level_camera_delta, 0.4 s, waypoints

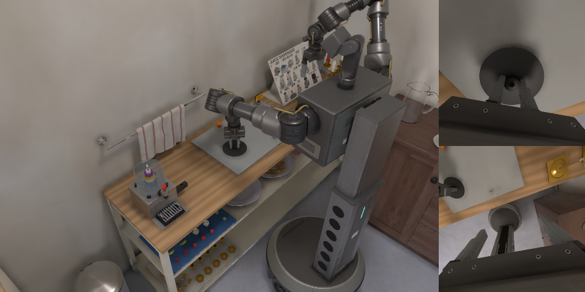R 422 919 1576, 0 100 0, 79 0 61, 110. L 35 1317 1485, 1 100 0, 100 -1 4, 29. Base. Camera 2094, -2 66 75, 100 4 0

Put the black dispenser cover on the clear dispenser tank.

R500500500 L491471490500495500494 B500500500
